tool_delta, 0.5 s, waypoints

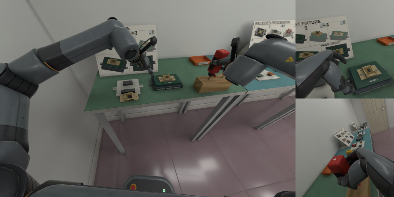R 348 230 464, -19 43 88, 98 -1 21, 36, tips 18 19 124, 26 71 125, 6 71 124, -15 71 121. L 11 277 476, 48 87 11, 24 -1 -97, 47, tips 17 -3 124, 27 -89 125, 6 -44 75, -13 -40 67. Base. Camera 403, 0 73 69, 100 0 0

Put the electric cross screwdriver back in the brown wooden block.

R500499500500500500507t500496500i500504500m500504500r500504500 L500500500500500500499t500500500i500500500m500500501r500500501 B500500500
